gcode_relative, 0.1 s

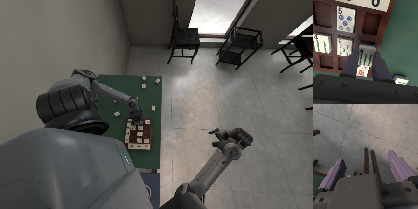R 536 -119 218, 0 0 -100, 0 -100 0, 94. L 167 277 67, 0 0 -100, 54 84 0, 31. Base. Head 59 69. Camera 189 48 928, 19 31 -93, 86 -51 0

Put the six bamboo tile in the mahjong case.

T2 G91 G1 X0.0 Y0.2 Z-3.0 A0.0 B0.0 C0.0 S0.0
